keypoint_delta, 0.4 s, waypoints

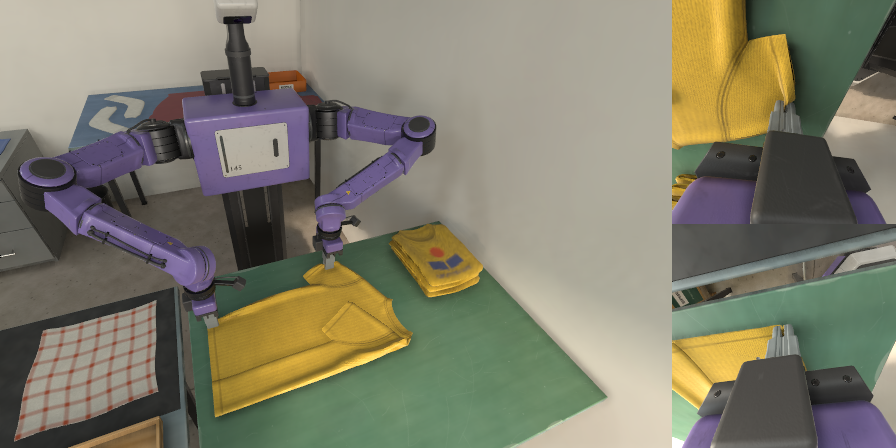R -290 774 521, 0 100 0, -36 0 93, 3. L 4 773 732, 0 100 0, -36 0 93, 3. Base. Camera 789, 2 64 77, 100 -4 0

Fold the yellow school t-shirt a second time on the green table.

R491492521500499503502499494 L493487519497500505501500497 B500500500
